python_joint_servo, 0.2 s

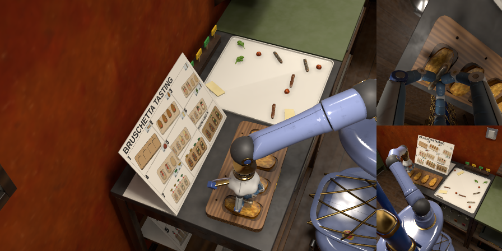R joints -73 56 -38 70 34 65 117, 416 457 66, 0 0 -100, 10 -99 0, 10, tips 0 -16 132, 9 8 131, -8 8 130. Torso joints 505. Base. Camera 186 1116 1309, 31 -54 -78, -90 -43 -7
arm.servo_j([-1.266, 0.981, -0.666, 1.223, 0.600, 1.133, 2.039])
arm.gripper.move(0.010)
arm.move_thumb(0.000, -0.016, 0.132)
arm.move_index(0.009, 0.008, 0.131)
arm.move_middle(-0.008, 0.008, 0.130)
torso.move(0.505)
base.move(0.000, 0.000, 0.000)

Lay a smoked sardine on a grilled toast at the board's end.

arm.servo_j([-1.273, 1.043, -0.658, 1.176, 0.635, 1.113, 2.146])
arm.gripper.move(0.000)
arm.move_thumb(0.000, -0.012, 0.130)
arm.move_index(0.007, 0.004, 0.129)
arm.move_middle(-0.007, 0.004, 0.128)
